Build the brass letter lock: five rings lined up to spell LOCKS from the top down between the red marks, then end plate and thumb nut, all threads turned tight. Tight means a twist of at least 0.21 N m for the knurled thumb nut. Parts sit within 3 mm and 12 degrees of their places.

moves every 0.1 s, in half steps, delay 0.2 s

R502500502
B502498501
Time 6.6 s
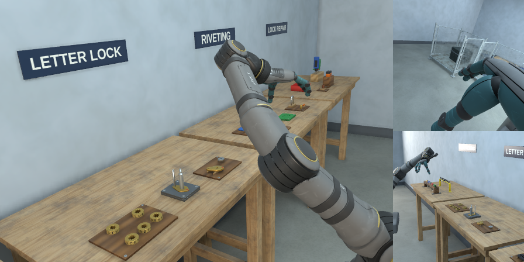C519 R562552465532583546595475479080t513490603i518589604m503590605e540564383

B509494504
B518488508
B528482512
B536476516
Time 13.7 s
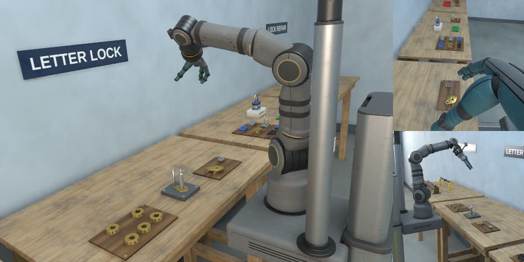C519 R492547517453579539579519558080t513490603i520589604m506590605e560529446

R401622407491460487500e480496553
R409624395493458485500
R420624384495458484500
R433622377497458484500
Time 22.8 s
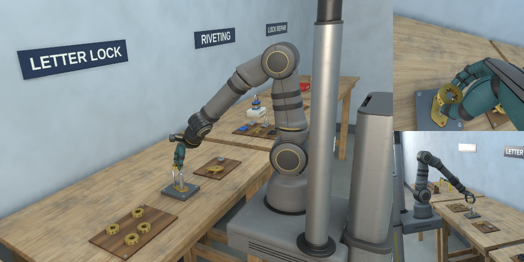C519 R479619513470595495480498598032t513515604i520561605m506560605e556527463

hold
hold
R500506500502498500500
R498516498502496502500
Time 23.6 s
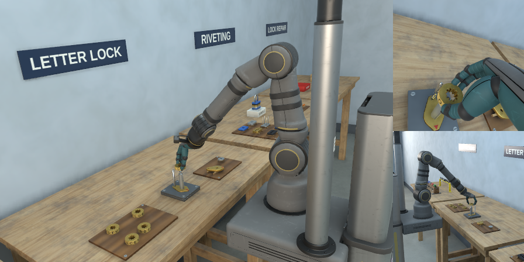C519 R480622515469595495477497597032t513515604i520561605m506560605e555528464

R500540500
R500548500
R502558502
R500564502
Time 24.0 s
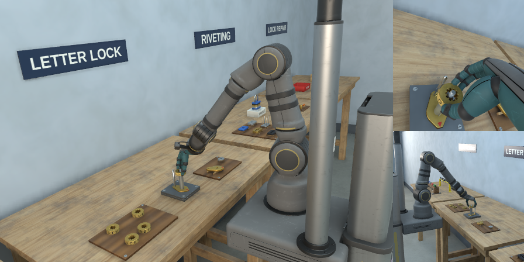C519 R480627515470595495476497597032t513515604i520561605m506560605e551528466

R502562502e455520537
R500556502t500511498i499493499m500496499e470520550
R500536500t500504500i500498500m500499500e487514543
Rt500499500i500501500m500501500
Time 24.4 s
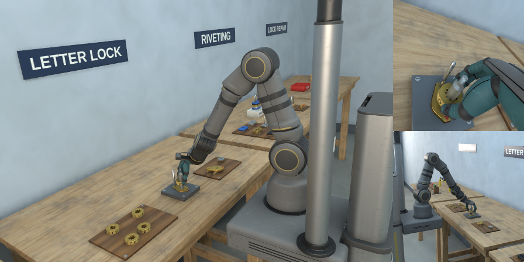C519 R480637515470595495476497597032t513515604i520561605m506560605e543531470

Rt500499500i500501500m500501500
Rt500498500i500502500m500502500
R500500502t500498500i500502500m500502500
Rt500495500i500506500m500507500
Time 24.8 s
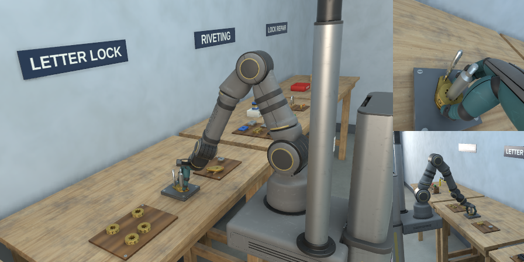C519 R480642515470595495476497597036t513513605i520562606m506561605e541533475

Ri500507500m500507500
Rt500497500
Rt500499500
hold
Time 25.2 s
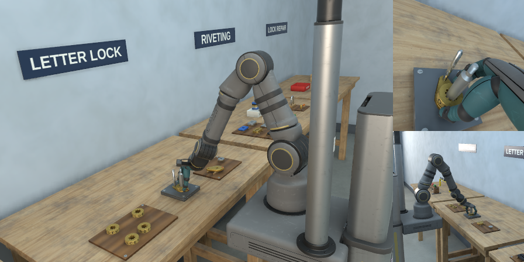C519 R480642515470595495476497597045t513510605i520567606m506567605e541533476

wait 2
R502476502
R504452502
R506416502
R506394500
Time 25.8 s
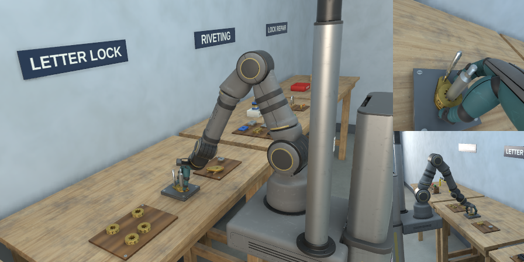C519 R480640515470595495476497597048t513508605i520570606m506569605e542532475

R497384492500492500500
R485392481498484500500
R468422466498470500500
R453456454498460500500
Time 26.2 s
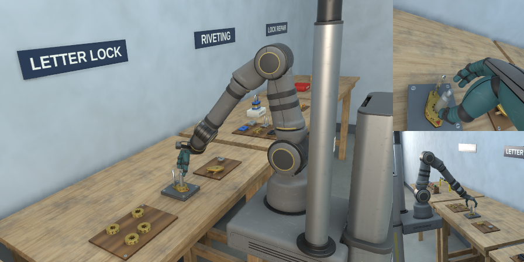C519 R480624515470595495475497597048t513508605i520570606m506569605e552528466

R440484445498454500500
R430500443500452500500
R418512438500452500500
R406520435500450500500
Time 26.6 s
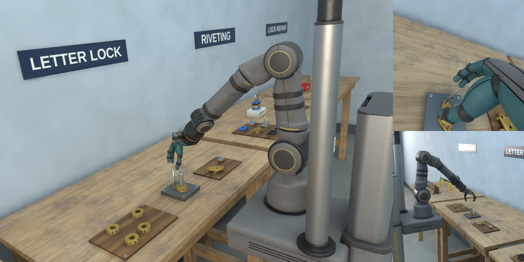C519 R473616507472595488455498589048t513508605i520570606m506569605e558527462

R399526432498450498500
R395530434498450498500
R395530432498452500500
R397530430498452500500
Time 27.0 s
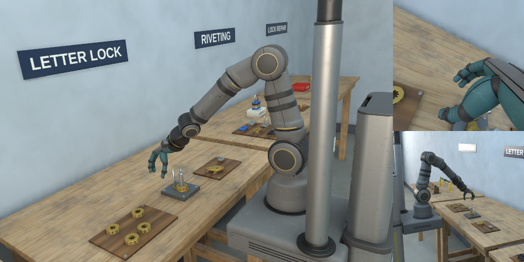C519 R459620496477595481432498574048t513508605i520570606m506569605e550529466

R403530425498452500500
R413530421498450500500
R430530411498450502500
R447532404500452502500
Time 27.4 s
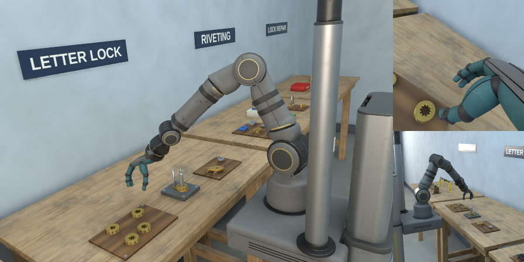C519 R443625484484596475415500553048t513508605i520570606m506569605e538534475

R457540401500452502500
R461550407500456500500
R461552425498462500500
R466546447498470500500
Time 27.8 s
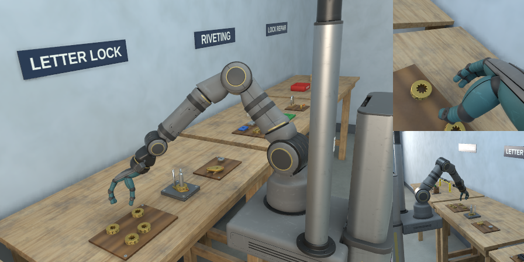C519 R434630469491595472404500528048t513508605i520570606m506569605e529541483

R476532470
R487516487500490500500
hold
R500500500
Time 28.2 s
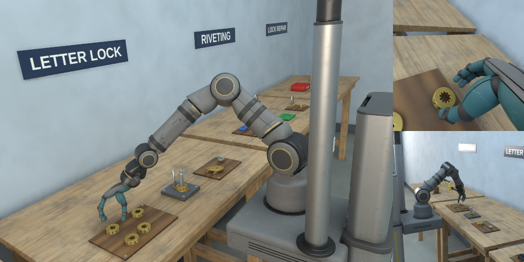C519 R429637460496595470401500513048t513508605i520570606m506569605e521550487

hold
hold
R498512500
R494526498
R494536498
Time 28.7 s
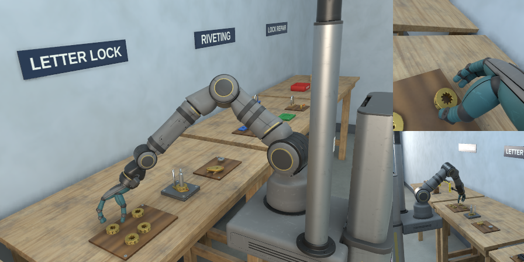C519 R429638460497595470401500512048t513508605i520570606m506569605e521551488

R496536498
R500526500
hold
hold
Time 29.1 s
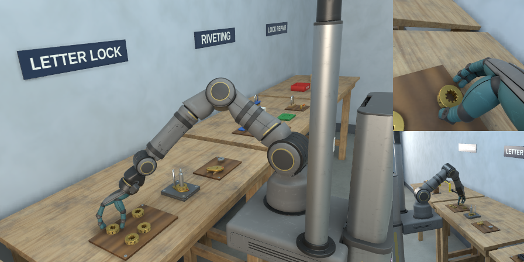C519 R428643459497595470401500512048t513508605i520570606m506569605e518553487

Rt500504500i500498500m499497500
Rt500506500i500495500m499495500
hold
Rt500505500i500495500m500495500
Rt500504500i500495500m500496501
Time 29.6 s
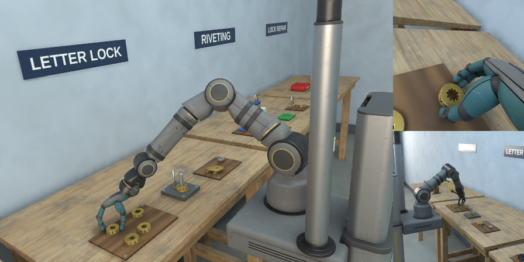C519 R428644459496595470401500512044t513511605i520568606m506568605e517553486

Rt500504500i500494500m500496501
Rt500499500i500499500m500495500
Rm500495500
Rm500494500
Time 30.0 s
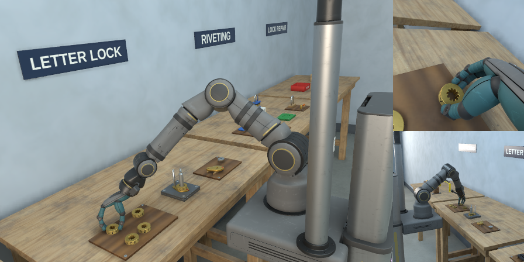C519 R428644459496595470401500512036t513515605i520563606m506565605e517553486

Rt500506499i499495499m500498499
Rt501512498i499493499m499497499
Rt501517497i499492498m499495498
Rt501515497
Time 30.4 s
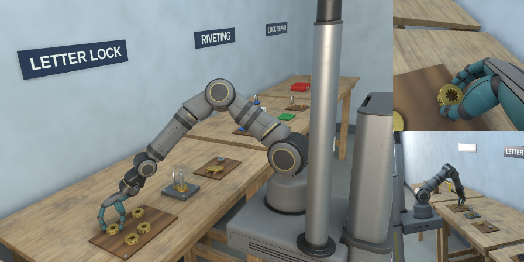C519 R427644459496595470401500512036t513513605i520562606m506562606e517553486

Ri499492499m500494499
hold
hold
R502478502500508500500
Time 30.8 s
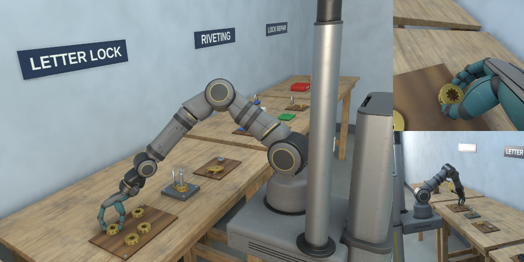C519 R428644459496595470401500512033t512516604i520562605m505562605e517553486

R504456502500516500500
R509438509500528500500t501511498i499492498
R521434518500538500500t501509499i499493499m499496499
R528444528500544500500t501510499
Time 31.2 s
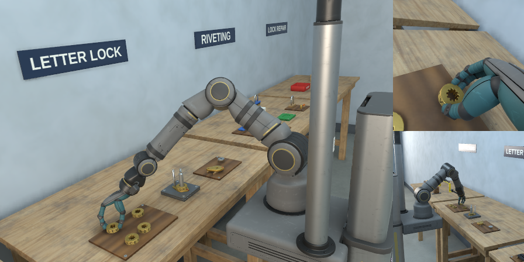C519 R428642459495595470401500515033t512516604i520562606m506562605e518551484

R536456535500550500500t502512498m500495498
R537468539500552500500t502514497i499492498
R539472541500552500500m500494498
R539476541500552502500t501514497
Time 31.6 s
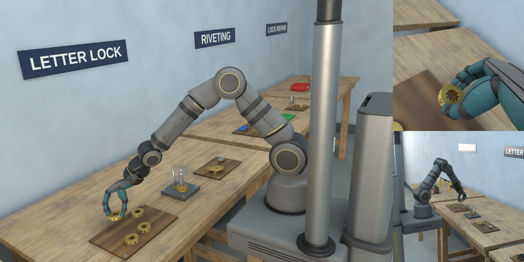C519 R431633463489595472407500536034t512515605i520561606m505562605e524541472

R539476541500552502500
R539476541502552502500e529486434
R539478541502552500500e526490446
R539478543502552500500
